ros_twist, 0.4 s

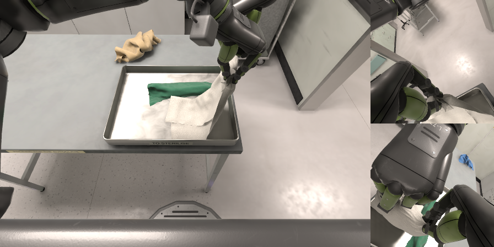R 472 -109 1054, -6 4 -100, -1 100 5, 0, tips 16 34 125, 25 48 125, 7 49 126, -10 43 56, -22 42 51. L 386 -107 1051, 7 -3 -100, -6 100 -3, 0, tips 14 -34 125, 25 -47 125, 7 -49 126, -10 -43 56, -22 -41 51. Base. Head 0 58. Camera 92 -1 1326, 53 0 -85, 0 -100 0

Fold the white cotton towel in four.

right_twist: {linear: {x: 0.000, y: -0.062, z: -0.069}, angular: {x: -0.01, y: -0.02, z: -0.02}}
right_gripper: {position: 0.000}
right_thumb: {thumb_x: 0.000, thumb_y: 0.000, thumb_z: 0.000}
right_index: {index_x: 0.000, index_y: 0.000, index_z: 0.000}
right_middle: {middle_x: 0.000, middle_y: 0.000, middle_z: 0.000}
right_ring: {ring_x: 0.000, ring_y: 0.000, ring_z: 0.000}
right_little: {little_x: 0.000, little_y: 0.000, little_z: 0.000}
left_twist: {linear: {x: 0.001, y: -0.063, z: -0.068}, angular: {x: 0.00, y: 0.00, z: 0.00}}
left_gripper: {position: 0.000}
left_thumb: {thumb_x: 0.000, thumb_y: 0.000, thumb_z: 0.000}
left_index: {index_x: 0.000, index_y: 0.000, index_z: 0.000}
left_middle: {middle_x: 0.000, middle_y: 0.000, middle_z: 0.000}
left_ring: {ring_x: 0.000, ring_y: 0.000, ring_z: 0.000}
left_little: {little_x: 0.000, little_y: 0.000, little_z: 0.000}
cmd_vel: {linear: {x: 0.000, y: 0.000}, angular: {z: 0.000}}
head: {pan: 0.00, tilt: 0.00}
